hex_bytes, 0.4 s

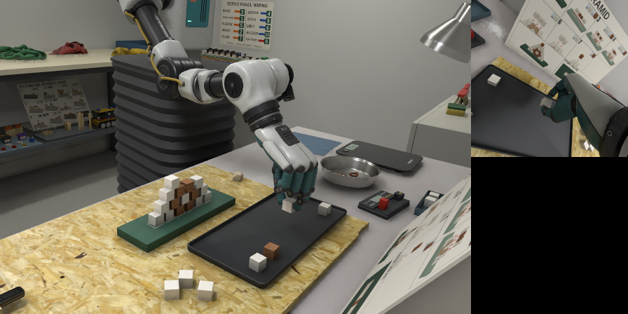R 117 312 632, 0 100 -1, 75 0 -66, 7, tips 15 31 125, 16 62 126, 7 44 69, -10 41 61, -21 40 55. Base. Camera 399, 2 35 94, 100 -6 0

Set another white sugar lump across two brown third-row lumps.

5F44426357FF815790FFF8008008007F97F87F48018027ED8008008007FE8067F1800800800
